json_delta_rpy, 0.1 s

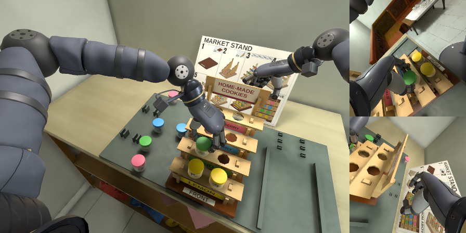R 661 -60 1000, 0 0 -100, 26 97 0, 26, tips 16 19 107, 16 75 108, 6 43 74, -10 40 66, -21 39 60. L 432 61 953, -1 1 -100, 22 97 1, 38, tips 15 -19 124, 24 -72 126, 6 -72 125, -10 -42 56, -22 -42 51. Base. Head 22 46. Camera 125 30 1373, 64 26 -72, 38 -93 0

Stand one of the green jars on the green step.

{"left": {"position": {"x": -0.3, "y": -0.2, "z": -0.4}, "grip": 0.24}}
